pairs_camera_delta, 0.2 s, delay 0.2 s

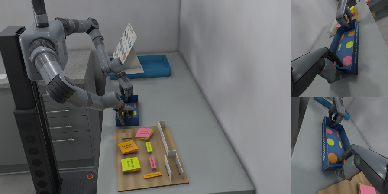R -116 135 1609, 3 88 47, 54 -41 73, 0, tips 14 32 123, 24 52 124, 6 45 64, -13 42 59. L -125 9 1842, 4 88 47, -63 -34 70, 4, tips 17 -31 124, 25 -61 125, 6 -43 68, -13 -41 64. Base. Camera 909, -3 -88 -47

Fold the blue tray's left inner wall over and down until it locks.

R: position x=+0 y=-20 z=-11 rotation rx=-0.1 ry=-0.1 rz=+0.5 grip=+10 thumb thumb_x=+2 thumb_y=-4 thumb_z=+0 index index_x=+1 index_y=+13 index_z=+1 middle middle_x=+0 middle_y=-1 middle_z=+7 ring ring_x=+0 ring_y=-1 ring_z=+5 | L: position x=-1 y=-24 z=-12 rotation rx=+0.1 ry=-0.5 rz=+0.6 grip=+6 thumb thumb_x=+0 thumb_y=+3 thumb_z=+0 index index_x=+0 index_y=-3 index_z=+0 middle middle_x=+0 middle_y=-1 middle_z=+9 ring ring_x=+0 ring_y=+0 ring_z=+3
